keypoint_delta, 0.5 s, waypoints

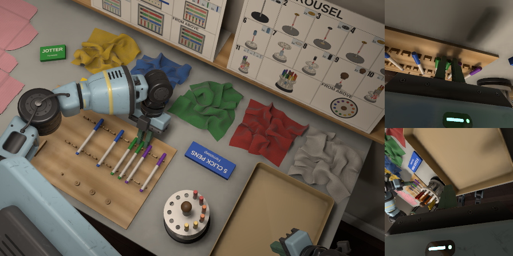R 201 993 141, -39 86 34, 44 50 -75, 0. L -148 1136 473, -26 87 -43, 87 2 -50, 14. Base. Camera 1163, 0 91 42, 100 0 0

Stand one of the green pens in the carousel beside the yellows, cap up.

R500500500498498503502503496 L500494500488498505512499491 B500500500
